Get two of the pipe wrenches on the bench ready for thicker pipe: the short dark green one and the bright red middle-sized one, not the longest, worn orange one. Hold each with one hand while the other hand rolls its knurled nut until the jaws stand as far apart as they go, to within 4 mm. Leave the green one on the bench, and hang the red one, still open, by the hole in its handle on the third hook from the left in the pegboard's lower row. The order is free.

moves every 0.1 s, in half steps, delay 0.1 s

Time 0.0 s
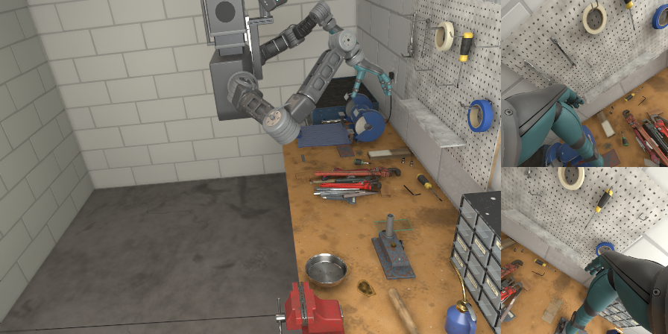C529 R598620595501600500600499500096t515488623i521606624m504606625r487607622e514628554 L599613717499600500400499501096t515512623i521394624m504394625r487393622e548603796

hold
B500500497
B500500490
B500500479
B500500468
B500500457
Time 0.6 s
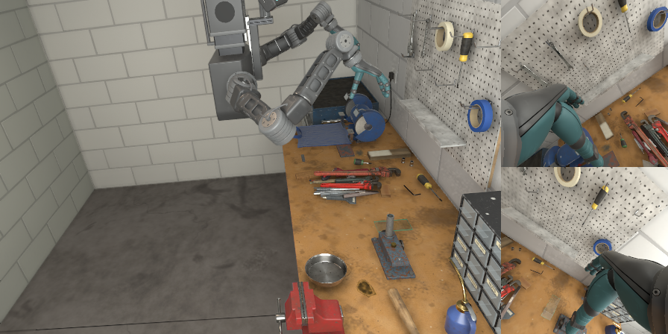C529 R593620589501600500600499495096t515488623i521606624m504606625r487607622e508628552 L600613710499600500400499506096t515512623i521394624m504394625r487393622e553603792

B500500447
B500500438
B500500431
B500500425
B500500419
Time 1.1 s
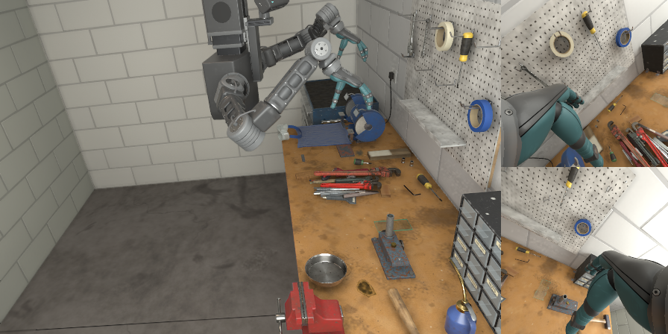C529 R569620565501600500596499473096t515488623i521606624m504606625r487607622e477628547 L601613682499600500404499527096t515512623i521394624m504394625r487393622e573603772

B500500415
B500500413
B500500413
B500500414
B500500416
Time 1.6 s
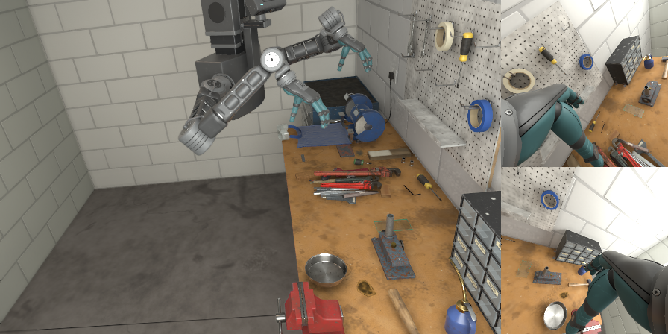C529 R528620541501600500584499446096t515488623i521606624m504606625r487607622e435628552 L593613644500600501416499554096t515512623i521394624m504394625r487393622e593602738

B500500419
B500500424
B500500431
B500500439
B500500447
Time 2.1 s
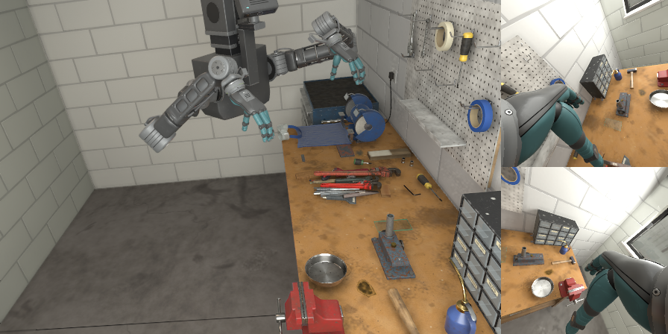C529 R488620532501600500568499427096t515488623i521606624m504606625r487607622e401628565 L578613614500600501432499574096t515512623i521394624m504394625r487393622e601602706

B500500457
B500500467
B500500478
B500500489
hold
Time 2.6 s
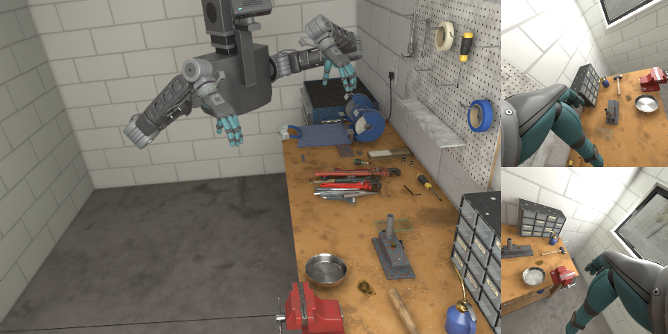C529 R472620531501600500560499420096t515488623i521606624m504606625r487607622e388628573 L569613603500600501441499580096t515512623i521394624m504394625r487393622e602602692

hold
hold
hold
L505514503500504500500t500497501i500503501m500504500r500504500
L510530506500508500500t500489501i500512501m500512500r500512500
L518558512500514500500t500488501m500512500r500512500
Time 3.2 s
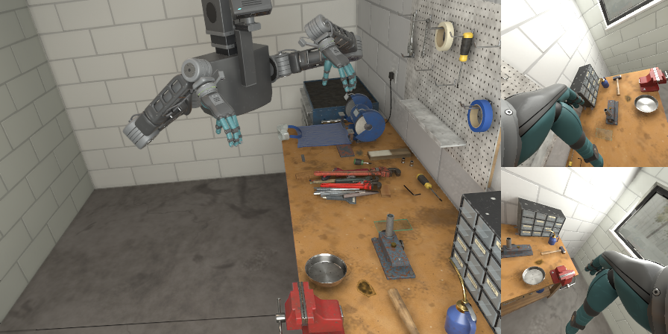C529 R472620531501600500560499420096t515488623i521606624m504606625r487607622e389628573 L570615604500600501442499582094t515508624i521399626m504399625r488398622e603604694

L523578516500518500500t500488500i500511500m500512500r500512500
L531598521500522500500t500489500i500511500m500512500r500512500
L533606522500524500500t500488500i500512500m500512500r500512500
L533610522500526500500t500487500i500511500m500512500r500512500e514552575
L533610522500526500500t500499500i500502500m500503500r500505500e509546576
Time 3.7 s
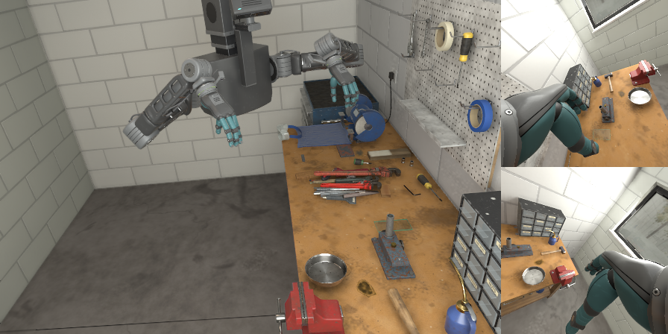C529 R472620531501600500560499420096t515488623i521606624m504606625r487607622e389628573 L577636608500600501457500590059t515490625i521417626m504417625r488416622e608618709

L533608522500526500500t500489499i500505499m500503499r500505500e503540570
Re500500500 L533610522500526500500t500498500i500505500m500504500r500504500e500538566
L533608522500526500500t500496500
L536610523500526500500t500492499i500505500m500503500
L535606521500526500500t502473494i500514497m500507498
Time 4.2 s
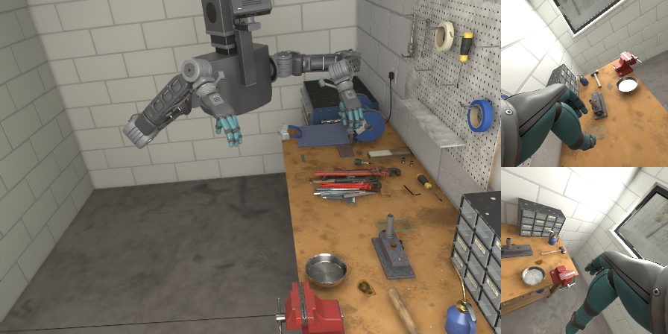C529 R472620531501600500560499420096t515488623i521606624m504606625r487607622e389628573 L585663613500600501478499598044t515483624i521424626m504424625r488424622e608627725

L535608521500526500500t500493499i500504499m500503499
L533608522500526500500t500508502i500496501m500499501
L533608522500526500500t499516503
L535608521498526501500i500495501
L535608521498524501500e494518510
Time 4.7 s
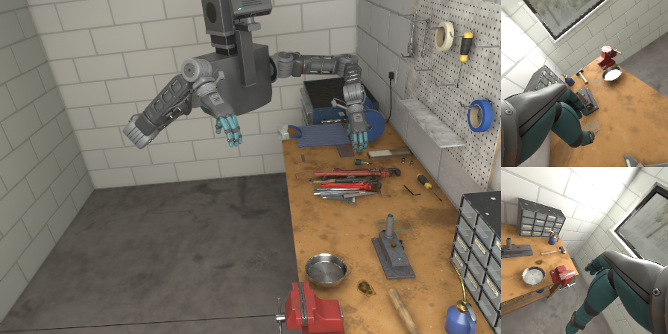C529 R472620531501600500560499420096t515488623i521606624m504606625r487607622e389628573 L594690619500600501501499600040t515480625i521426626m504425625r488424622e606633732

L535610521500524500500
L535608521500526500500
L531604521500526500500
L528592519499522498500
L523570514499516498500
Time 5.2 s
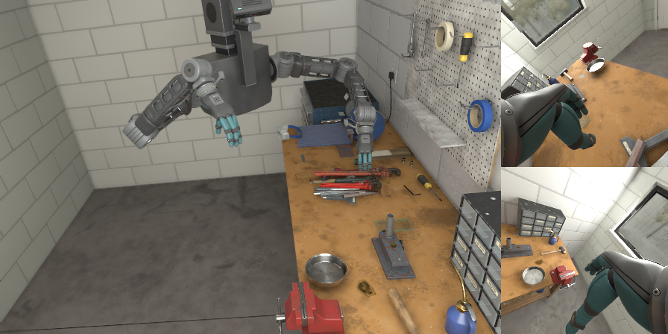C529 R472620531501600500560499420096t515488623i521606624m504606625r487607622e388627573 L602719624500600500524500597042t515481624i521425626m504425626r488424622e604640731

L515546510499512498500
L509522504
hold
hold
L500498500
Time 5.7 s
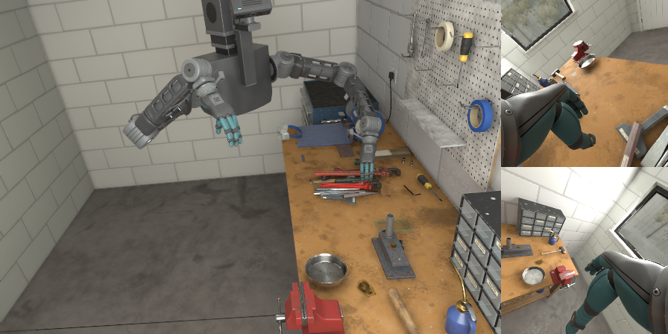C529 R472620531501600500560499420096t515488623i521606624m504606625r487607622e388627573 L605725625500600500529500596042t515481624i521425626m504425626r488424622e604642730

hold
L502500506
L505502517
L510508537
L518512559
L524516578
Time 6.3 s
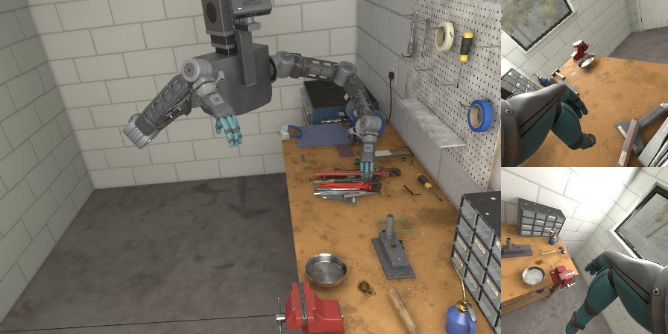C529 R472620531501600500560499420096t515488623i521606624m504606625r487607622e388627573 L606726632500600500529500596042t515481624i521425626m504425626r488424622e603641735

L528518592
L528520592
L526518586
L521514569
L514510550
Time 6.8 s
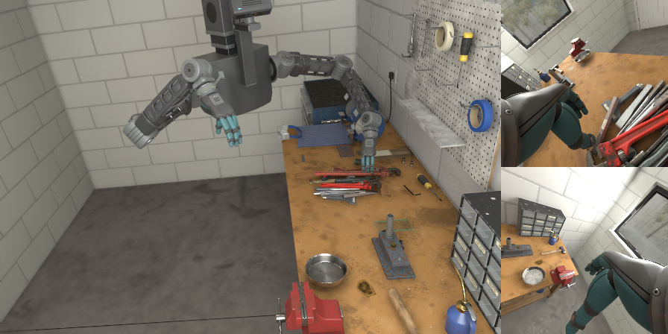C529 R472620531501600500560499420096t515488623i521606624m504606625r487607622e388627573 L613731653500600499529501596042t515482624i521425626m504425626r488424622e600636748

L510506528502500499500
hold
hold
hold
L492510500t500498500i500501500m500501500r500503500
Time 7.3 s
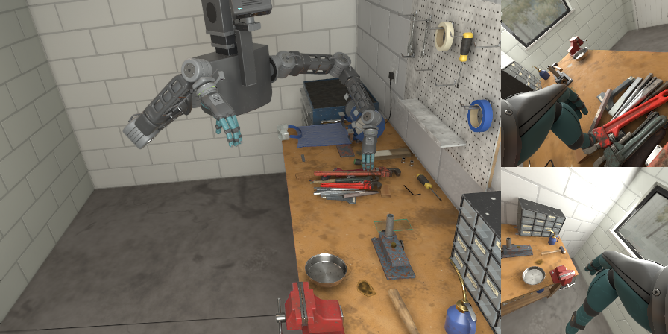C529 R472620531501600500560499420096t515488623i521606624m504606625r487607622e388627573 L614731656501600500529500596042t515482624i521425626m504425626r488424622e600635750

L484524500499500498500t500491499i500505499m500503499
L469546500501500496500t500498500i500501500m500501500
L460562499500500494500t501490498i500506499m500503499e503518482
L458574499500500492500t500502500i500500501m500501500
L465574499500500492500
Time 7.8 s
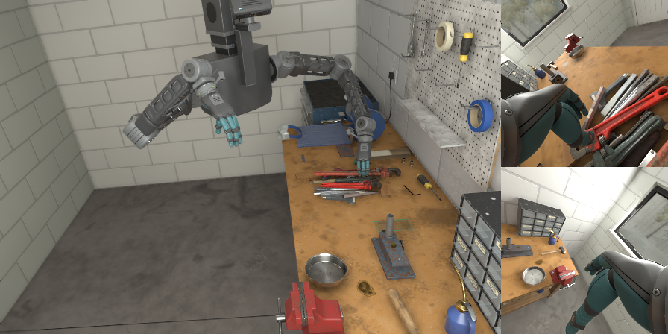C529 R472620531501600500560499420096t515488623i521606624m504606625r487607622e389628573 L607743656505600500529498596030t516473623i521430625m504428625r488427622e600639747

L475568501i500498500
L485558500
L498542501499500498500
L501528502
L502512499
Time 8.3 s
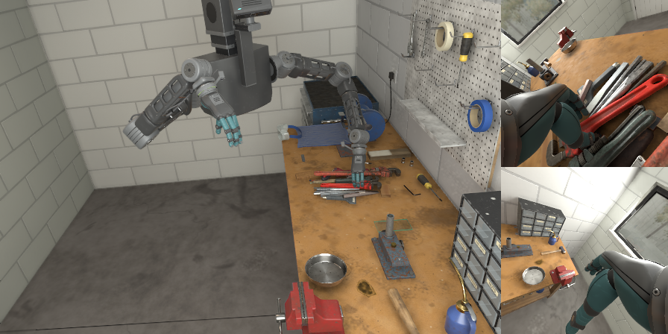C529 R472620531501600500560499420096t515488623i521606624m504606625r487607622e389628573 L604756656507600500529498596036t515478624i521428625m504427625r488427622e599646743

hold
hold
hold
Lt500501500
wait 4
L500502500
L499504498496500501500
L499508496
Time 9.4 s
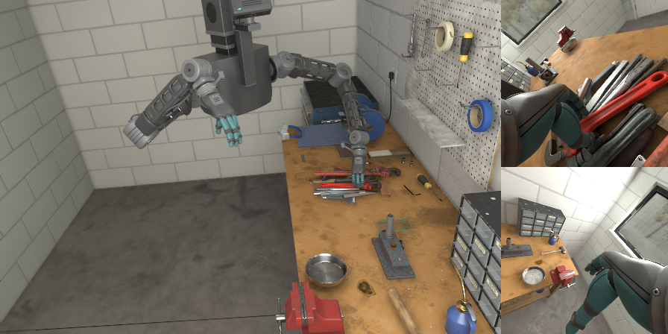C529 R472620531501600500560499420096t515488623i521606624m504606625r487607622e389628573 L604757656507600500529498596036t515479624i521428625m504427625r488427622e599647743

L499512498
L499512498
L500500500
L498496501t499499501
hold
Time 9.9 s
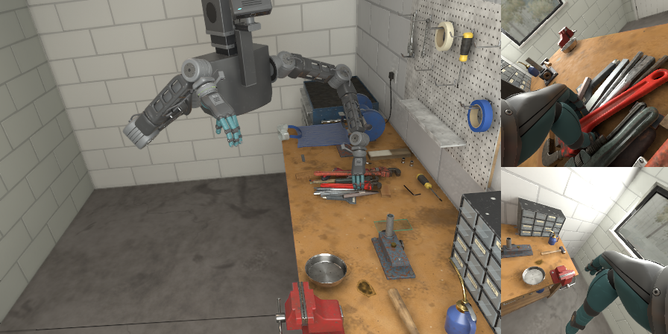C529 R472620531501600500560499420096t515488623i521606624m504606625r487607622e389628573 L604757656507600499529499596037t515479624i521428625m504427625r488427622e599647743

hold
hold
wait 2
L500502500498500501500
L499502502
L497504503
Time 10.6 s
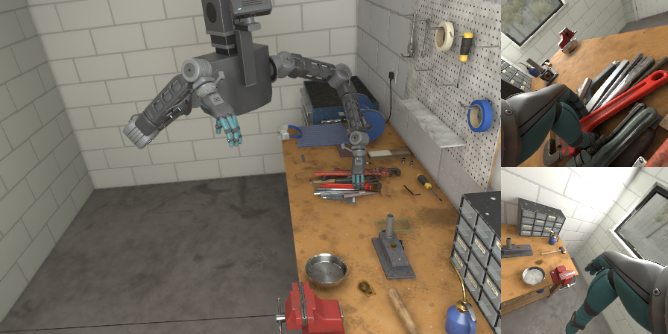C529 R472620531501600500560499420096t515488623i521606624m504606625r487607622e389628573 L604758656506600498529500596036t515478625i521428625m504427625r488427622e599648743

L499504502
L498506501t501500499
L500506500
L498506501
Lt501501500
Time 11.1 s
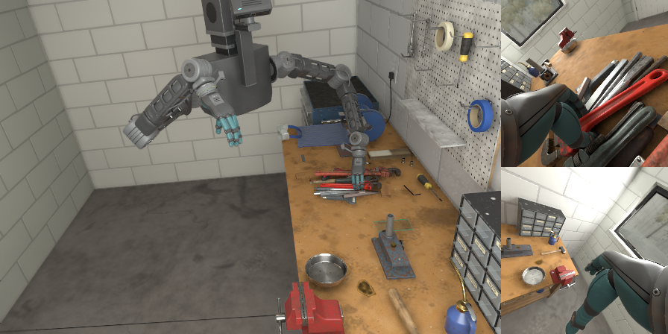C529 R472620531501600500560499420096t515488623i521606624m504606625r487607622e389628573 L604759656507600498529500596035t515477624i521428625m504427625r488427622e599648743

hold
Lt501502500
Lt501502501
Li500504500m500504500r500505500
Lt500502501
Li500504500m500505500r500505500
L501502502t501498500i500499500m500499500r500501500
Lt502479495i500509498m500504499r500503499
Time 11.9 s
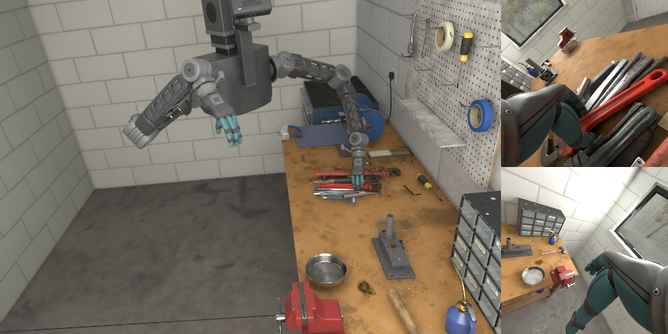C529 R472620531501600500560499420096t515488623i521606624m504606625r487607622e389628573 L604759656506600498529500596033t515478624i521431625m504431625r488431622e599648743

Lt504463486i499518494m500509496r500505498
Lt505457480i499525491m500513495r501508498
Lt505459481
Lt505459481i499526491m501515495
Lt504459481
hold
Lt504458480
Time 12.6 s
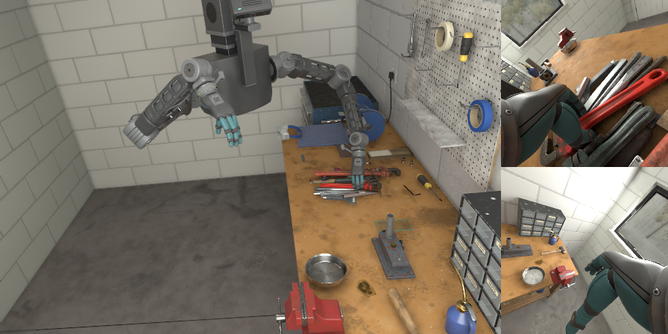C529 R472620531501600500560499420096t515488623i521606624m504606625r487607622e389628573 L604759656506600498529500596027t515474624i519432625m504431625r488431622e598648743

L501496498
L499490498
L499478496
L500464494
L504454491498500499500
L504454493
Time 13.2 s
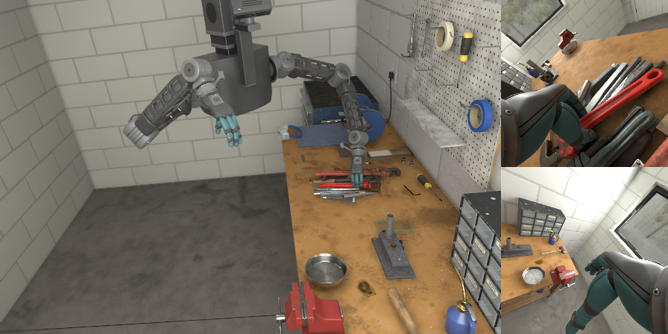C529 R472620531501600500560499420096t515488623i521606624m504606625r487607622e389628573 L603754655507600498529500596028t517474624i519432625m504432625r488432622e599645744

L501460498
hold
Lt501458480m500513495r500507498
hold
hold
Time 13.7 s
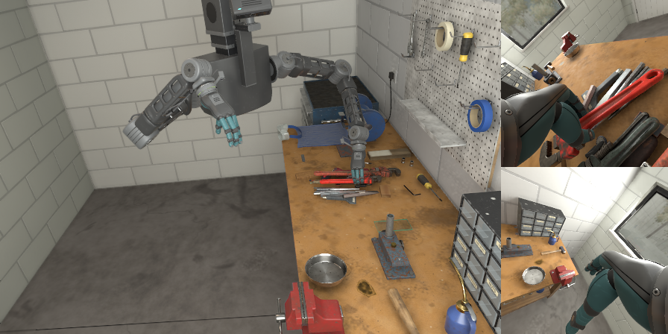C529 R472620531501600500560499420096t515488623i521606624m504606625r487607622e389628573 L603750655507600498529500596028t516474624i519432625m503432625r487432622e600643746

hold
hold
L504494499
L506492498
Lt500458480
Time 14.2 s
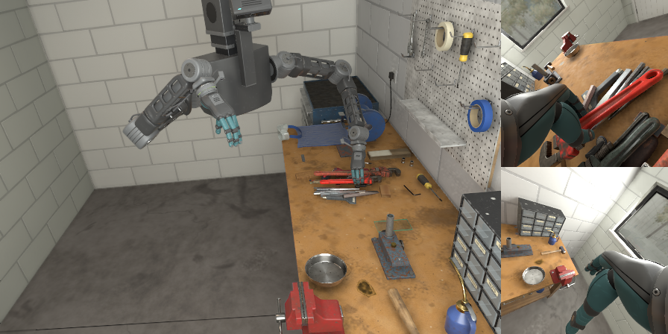C529 R472620531501600500560499420096t515488623i521606624m504606625r487607622e389628573 L603750655507600497529500596028t516474624i519432625m503432625r487433622e600643745

hold
L502494499
hold
Rt500508501i501511495m500491500r500493500
Rt499519502i502508496m500481501r500484503
Rt499532502i503508496m499481500r498481503
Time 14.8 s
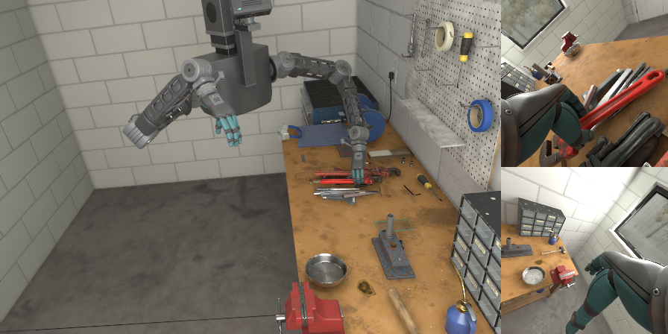C529 R472620531501600500560499420093t515496625i522611622m504597626r487599622e389628573 L603750655507600497529501596028t515475624i519432625m503432625r487432622e600643745

Rt500541499i502508496m499484500r497480501 Lt500457480
Rt503544492m500481497r498481499
Rt506543483i501508496m501482496r500481498
Rt508539477i501507496m501482495r502482496
Rt508533472i501507495m501483493r502482495
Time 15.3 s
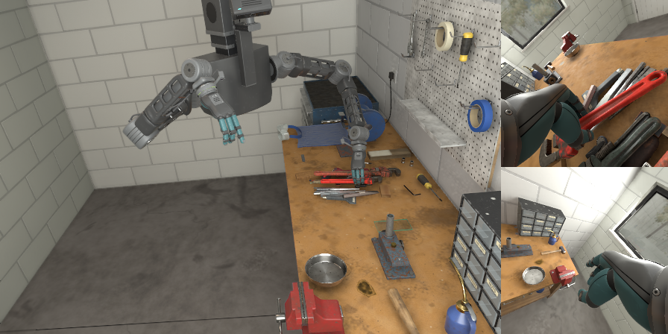C529 R472620531501600500560499420025t518554615i524619618m504570623r485571623e389628573 L603750655507600497529501596028t514475624i519433625m503432625r487432622e600643745

Rt507524476i501507495m501484492r502483494
Rt504513485i501507495m501485491r502484492
Rm500486490r502485491
Ri501507495m500487489r502486490
Rt504500499i500507494m500488488r502487489 Lt500458480i502525490
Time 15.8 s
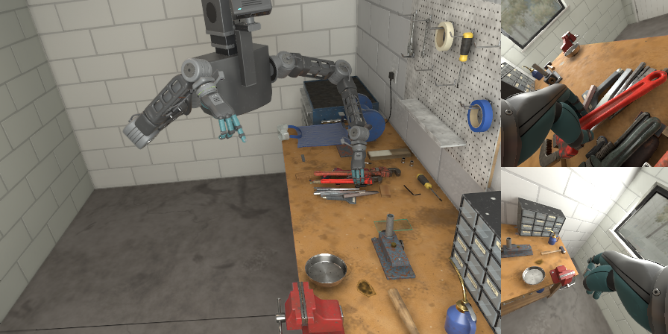C529 R472620531501600500560499420000t527584588i525626614m505545609r489544611e389628573 L603750655507600497529501596028t514475624i519433625m503432625r487432622e600643745

Rt505500500i500507495m500490488r502488488
R507504504502498499500t505499500i500507494m500491487r502489487 L502482499
R518512512506496500500t501499500i501506494m500492486r502490487 L502466499i498522492m501513495
R537526527515492502500t497500500i501506494m500494487r501492487 L501438496498500501500i497520493
R553540541524490504500t495500500i501506493m501497490r500496490 L500412492496502501500
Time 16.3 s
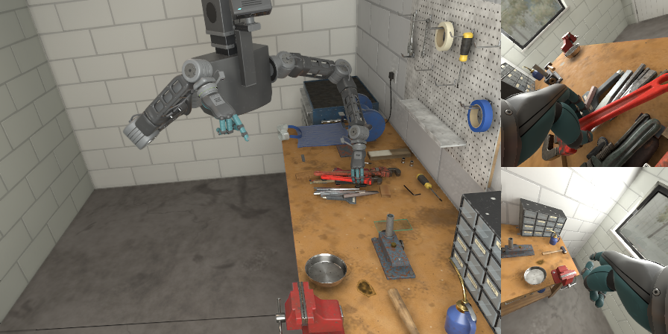C529 R474622533500600502561502421000t531583587i526636606m505530588r492526591e391629572 L603747655507600497529501596028t512475624i523434625m504432625r487430622e600640747

R569550554530486504500i501507492m500500493r500499492 L493394481490504507500
R577556560534484503500m500502494r500500494 L484388471480508512500t503457480i499522492
R580560563534482503500t499500500m500502495r500501494e558522484 L474390459473510516500
R580560563534484503500m500502495r500501494e550514486 L470392452470512519500
R582560562534484503500m500503495r500502495 L469394448468514519500
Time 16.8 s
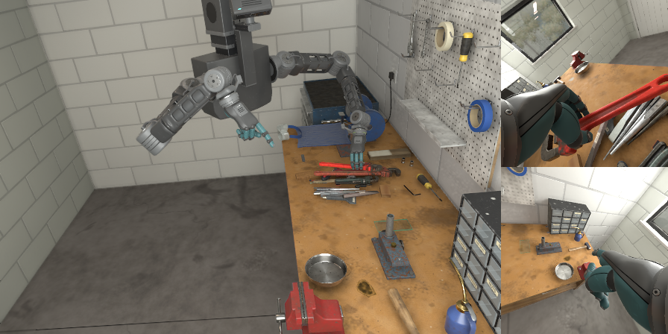C529 R491635548495596528571524433000t527583587i527643597m505530576r492524578e404634568 L599722648497598483534517592028t512475624i523434625m504432625r487430622e599632754

R581560561537484504500m500503495r500502495 L467396447466514520500t505456480i498520492
R582560562537482504500m500503496r500502495 L467396447465514522500
R580562563536482502500m500503496r500502495 L467398447465512522500
R580562563534484503500m500503496r499503495 L466398445465512522500
R582562562534484503500m500504496r499503496 L466396445467514522500
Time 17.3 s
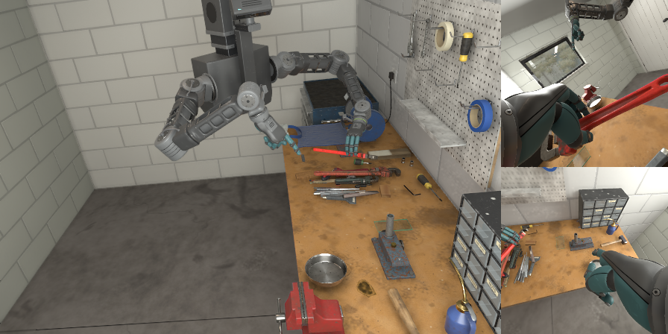C529 R512651566484581557578545457000t526583587i527643597m505535568r492528569e422642567 L588695632475585454538552576028t512476624i523435625m504432625r487430622e599633753

R582562564534484503500m500504496r499503496 L466398445467514522500e500536479
R582564564534484503500m500504497r500503496 L468396443464514520500t506455479e496554476
R580562565534484503500r500503496 L466400445464514520500e491568469
R580560563534484503500r500503496 L468396443464514520500e487578460
R575546562530486502500r500504496 L468400445466512520500e480588451
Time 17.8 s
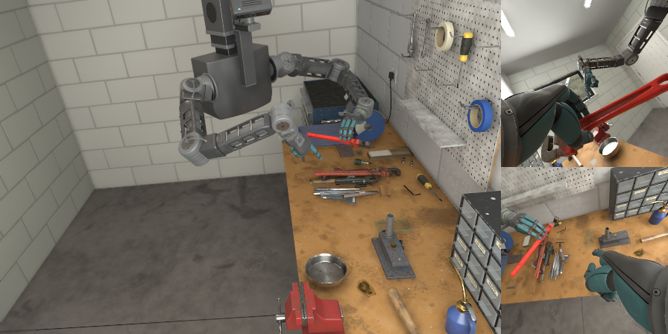C529 R530664581473562574581556482000t526583587i527643597m505540564r491532563e442651571 L579673619456565438535576555028t513476624i523435625m504433625r487431622e598647746

R566528559521490502500r499504497 L469404446468512519500e474594443
R557500555513494501500r499504497 L476422457473510516500e472582445
R549478549506498500500 L483440467480506512500e477560454
R544466546 L491466484490502507500
R539464543 L498482492495500504500
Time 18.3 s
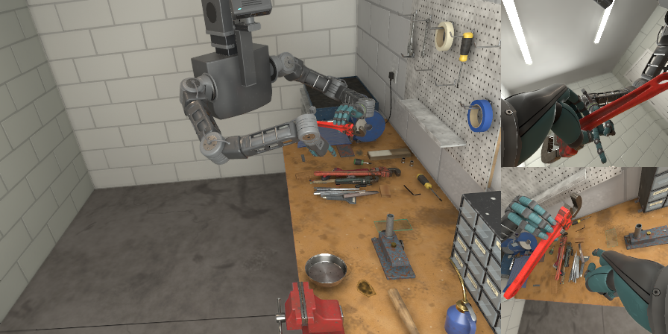C529 R545666595467550580580559496000t526583587i527643597m505541564r490538558e457652576 L572654609443544430528590534028t514477624i523435625m504433625r487432622e592665735

R530468535
R521476525
R512488513 Lt506455479m500511496
hold
hold
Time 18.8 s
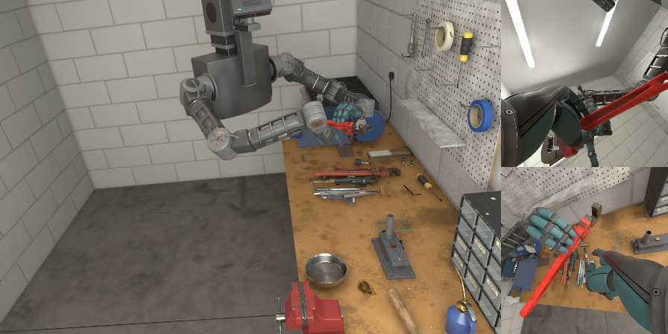C529 R551660602467550580581559496000t526583587i527643597m505541564r490538558e461650578 L572653608443542430527591533028t514477625i523435625m504433625r487432622e592665735

Lt505454478
hold
hold
L500494500
hold
hold
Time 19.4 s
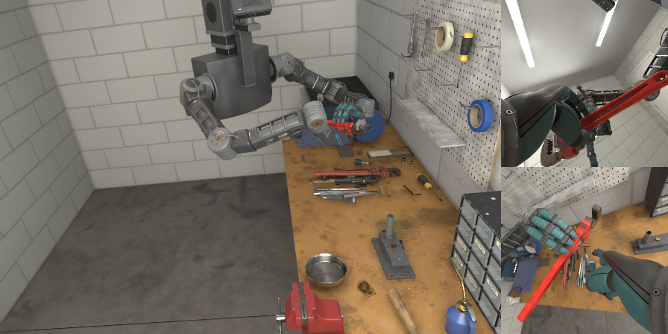C529 R551660602467550580581559496000t526583587i527643597m505541564r490538558e461650578 L572653608443542430527591533028t515477625i523435625m504434625r487433621e592665735

hold
R502488506
R503476512
R505466517
R505468517e502476491
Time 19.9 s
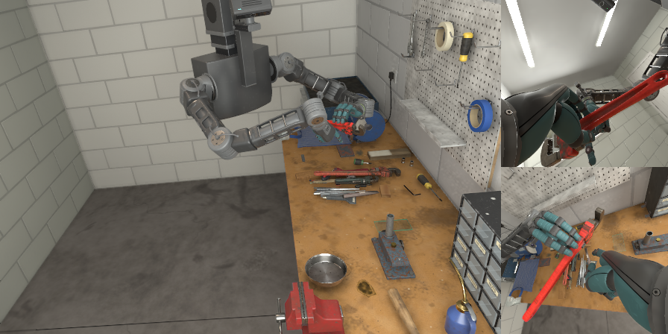C529 R551656605467550580581559496000t526583587i527643597m505541564r490538558e462649577 L572653608443542430527591533028t515477625i523435625m504434625r487433621e592665735

R509472516e504474493
R513480515e510480497
R518502522e511490501
R522526527e509494502
R524540527e510502506
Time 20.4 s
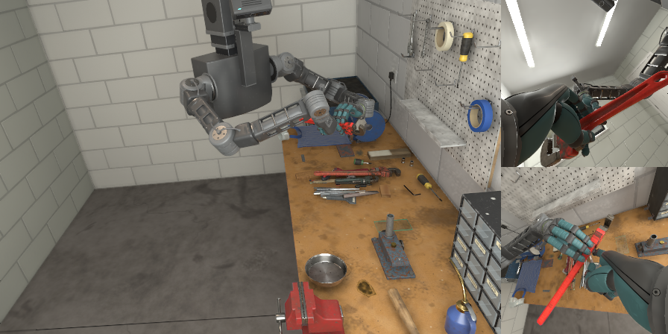C529 R555656610467550580580559495000t526583587i526643597m505541564r490538558e463644577 L572653608443542430527591533028t516477625i523435625m504434625r487434621e592665735

R524540529i502500500
R524542529i503500500
R520536526i504500500
R503518503i504500500
R480492474
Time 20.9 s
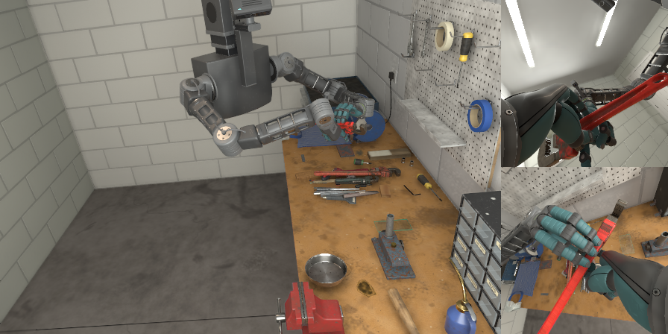C529 R559664615467550580580560496000t526583587i528644596m505541564r490538558e466647579 L572653608443542430527591533028t516477625i523435625m504434625r487434621e592665735

R461456451i501499501
R458434445i498500501
R477440469i497500500
R499466498 Lt503453477i497519492m501509496
R517502522
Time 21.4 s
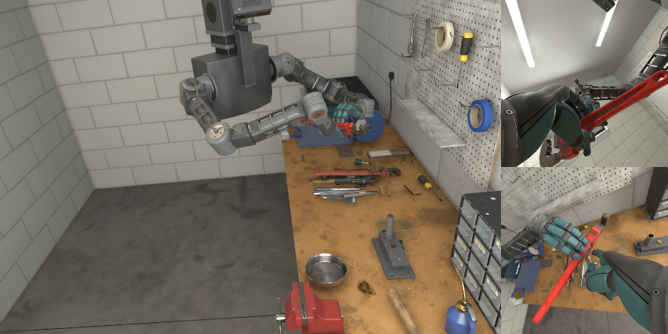C529 R552653607467551580581559496000t526583587i527643597m505541564r490538558e461643575 L572653608443542430527591533028t516477625i522435625m504434625r487434621e592665735

R522524527
R524540529
R524540529
R524542529i502500500 Lt502454478i501520493
R521538525i503500500
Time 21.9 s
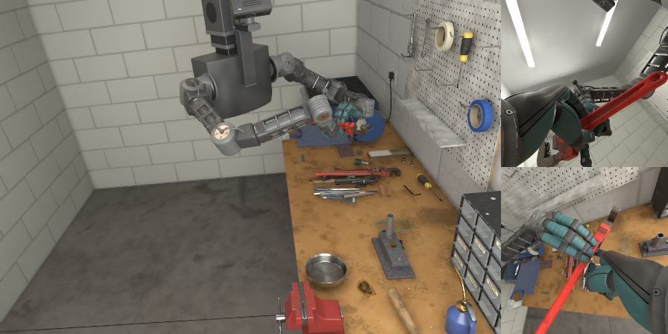C529 R558661613468550580580559495000t526583587i526643597m505541564r490538558e465646578 L572653608443542430527591533028t516477625i520435624m504434624r487434621e592665735

R503518503i504500500
R480492474i504500500
R461456449i502500500
R458436445i499500500
R471446462i497500500
